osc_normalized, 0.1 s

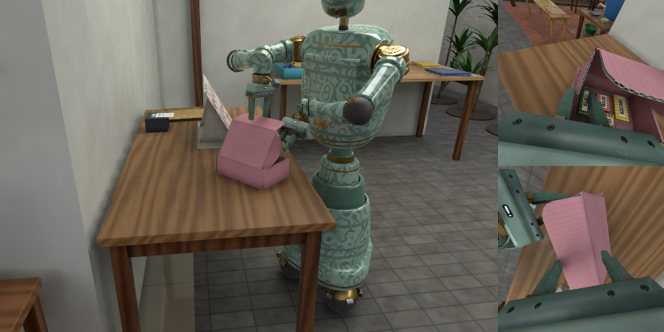R 480 -34 234, 8 1 -100, 98 17 8, 73. L 452 65 133, 83 15 -54, 21 -97 6, 26. Base. Camera 1410 1051 641, -58 -71 -40, -78 63 1

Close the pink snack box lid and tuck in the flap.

[0.000, 0.000, 0.000, 0.000, 0.000, 0.000, -0.33, -0.012, -0.003, 0.007, -0.001, 0.010, 0.000, 0.53, 0.000, 0.000, 0.000]
